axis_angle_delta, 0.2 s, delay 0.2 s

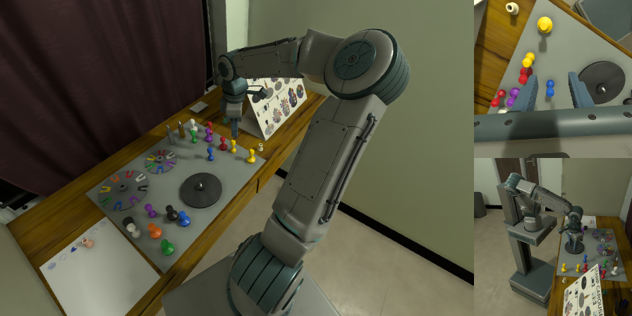R 489 -186 191, -1 0 -100, -84 55 1, 42. Base. Camera -10 109 696, 56 -34 -75, -52 -85 0

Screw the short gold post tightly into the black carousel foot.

position: 10.9 5.2 -2.6; rotation: 0.00 -0.04 1.00 17.5
base: 0.0 0.0 0.0
